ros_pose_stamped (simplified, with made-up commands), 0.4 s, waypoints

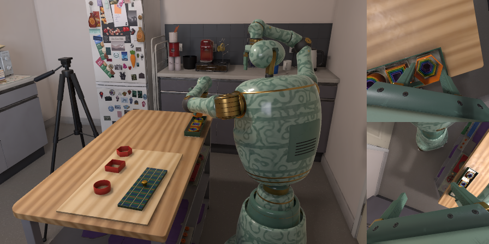R 387 -140 394, 0 0 -100, 0 100 0, 110. L 652 68 78, 22 8 -97, 34 -94 0, 58. Base. Camera -877 953 695, 83 -42 -36, -46 -89 -2
right_pose: {position: {x: 0.3875, y: -0.1399, z: 0.3939}, orientation: {x: 0.000, y: -1.000, z: -0.001, w: 0.002}}
right_gripper: {position: 0.1100}
left_pose: {position: {x: 0.6518, y: 0.0679, z: 0.0779}, orientation: {x: -0.978, y: -0.170, z: -0.117, w: 0.020}}
left_gripper: {position: 0.0583}
base: {forward: 0.0000, left: 0.0000, turn_left: 0.000}

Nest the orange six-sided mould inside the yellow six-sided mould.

right_pose: {position: {x: 0.3873, y: -0.1399, z: 0.3940}, orientation: {x: 0.000, y: -1.000, z: -0.001, w: 0.002}}
left_pose: {position: {x: 0.6457, y: 0.0660, z: 0.0671}, orientation: {x: -0.979, y: -0.167, z: -0.114, w: -0.019}}
left_gripper: {position: 0.0544}
base: {forward: 0.0000, left: -0.0001, turn_left: 0.000}
